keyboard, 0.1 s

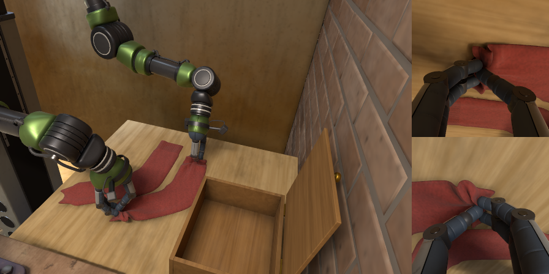R -180 558 474, 0 100 0, -93 0 -36, 0, tips 0 -5 145, 12 5 147, -12 4 147. L 13 559 692, 0 100 0, -20 0 -98, 0, tips 0 3 145, 12 -6 147, -12 -7 147. Base. Camera 1387, 4 57 82, 100 -7 0

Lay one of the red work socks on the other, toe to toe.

R> a8 r16 w3 L> a7 r15 w3
